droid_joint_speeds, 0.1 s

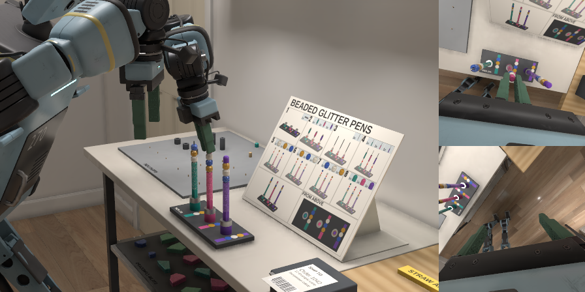R joints 142 57 -86 110 -67 109 -123, 423 -288 1133, 0 0 -100, 0 -100 0, 110. L joints 131 9 -96 93 91 -92 118, 497 1 1003, 21 13 -97, 57 -82 1, 12. Torso joints 407. Base. Camera 688 -1443 1454, -11 95 -30, 99 11 0

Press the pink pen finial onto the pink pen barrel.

[0.01, 0.02, 0.01, 0.03, 0.01, 0.00, 0.02, 0.00, 0.05, 0.01, 0.05, 0.02, 0.04, -0.05, 0.01, 1.00, 0.001, 0.000, 0.000, 0.00]
